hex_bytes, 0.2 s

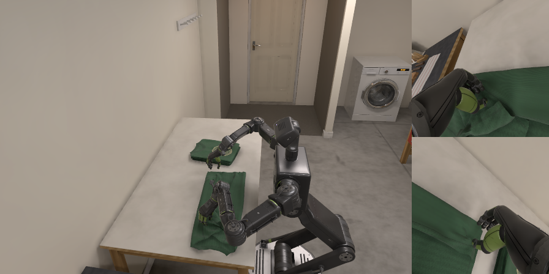R -8 1116 1564, 5 100 -1, -98 5 20, 35, tips 14 22 125, 21 72 125, 4 72 125, -13 72 121, -28 74 109. L -62 1165 1136, 5 100 2, 91 -5 41, 17, tips 16 -32 124, 21 -64 125, 4 -65 125, -12 -66 121, -28 -68 109. Base. Camera 1201, -3 49 87, 100 6 0

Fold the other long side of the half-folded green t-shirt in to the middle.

800800800800800800A338008008008008008008008008008008008008008008008017FC843800800800C72800800800800800800800800800800800800800800800800800800
